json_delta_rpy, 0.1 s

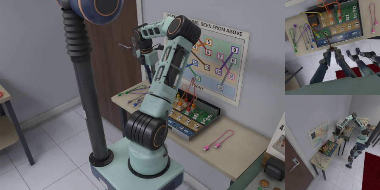R 426 410 272, 15 0 -99, 1 -100 1, 15. Base. Camera -393 -520 991, 52 65 -55, 75 -66 -6

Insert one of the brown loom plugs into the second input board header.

{"arm": {"position": {"x": 9.9, "y": -10.3, "z": -12.4}, "rotation": {"roll": 0.1, "pitch": -4.0, "yaw": -0.1}, "grip": 0.00}}
